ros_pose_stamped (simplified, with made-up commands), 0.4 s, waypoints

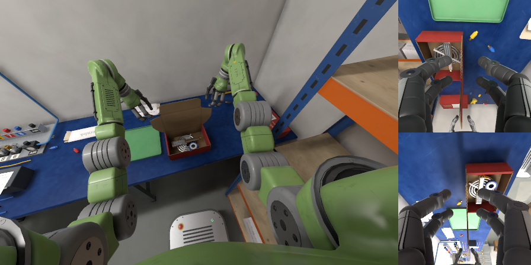R 666 -176 256, -3 34 -94, -99 -11 0, 40, tips 18 -28 147, 18 28 147, -18 28 147, -18 -28 147. L 629 168 257, 4 -33 -94, 99 11 1, 40, tips 18 28 147, 18 -28 147, -18 -28 147, -18 28 147. Base. Head -10 54. Camera 109 -12 755, 58 -10 -81, -17 -99 0
right_pose: {position: {x: 0.6664, y: -0.1755, z: 0.2561}, orientation: {x: -0.732, y: 0.658, z: 0.128, w: 0.118}}
right_gripper: {position: 0.0397}
right_thumb: {thumb_x: 0.0183, thumb_y: -0.0279, thumb_z: 0.1468}
right_index: {index_x: 0.0184, index_y: 0.0278, index_z: 0.1468}
right_middle: {middle_x: -0.0184, middle_y: 0.0275, middle_z: 0.1468}
right_ring: {ring_x: -0.0184, ring_y: -0.0277, ring_z: 0.1467}
left_pose: {position: {x: 0.6290, y: 0.1685, z: 0.2573}, orientation: {x: 0.659, y: 0.733, z: -0.111, w: 0.129}}
left_gripper: {position: 0.0395}
left_thumb: {thumb_x: 0.0184, thumb_y: 0.0277, thumb_z: 0.1469}
left_index: {index_x: 0.0184, index_y: -0.0279, index_z: 0.1467}
left_middle: {middle_x: -0.0184, middle_y: -0.0281, middle_z: 0.1467}
left_ring: {ring_x: -0.0184, ring_y: 0.0277, ring_z: 0.1466}
base: {forward: 0.0000, left: 0.0000, turn_left: 0.000}
head: {pan: -0.166, tilt: 0.940}

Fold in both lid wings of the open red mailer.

right_pose: {position: {x: 0.6634, y: -0.1683, z: 0.2376}, orientation: {x: -0.732, y: 0.658, z: 0.128, w: 0.118}}
right_gripper: {position: 0.0299}
right_thumb: {thumb_x: 0.0183, thumb_y: -0.0228, thumb_z: 0.1468}
right_index: {index_x: 0.0184, index_y: 0.0228, index_z: 0.1468}
right_middle: {middle_x: -0.0184, middle_y: 0.0225, middle_z: 0.1468}
right_ring: {ring_x: -0.0184, ring_y: -0.0227, ring_z: 0.1468}
left_pose: {position: {x: 0.6260, y: 0.1617, z: 0.2376}, orientation: {x: 0.655, y: 0.737, z: -0.109, w: 0.128}}
left_gripper: {position: 0.0288}
left_thumb: {thumb_x: 0.0184, thumb_y: 0.0217, thumb_z: 0.1469}
left_index: {index_x: 0.0184, index_y: -0.0229, index_z: 0.1467}
left_middle: {middle_x: -0.0184, middle_y: -0.0231, middle_z: 0.1467}
left_ring: {ring_x: -0.0184, ring_y: 0.0227, ring_z: 0.1466}
base: {forward: -0.0001, left: -0.0001, turn_left: 0.000}
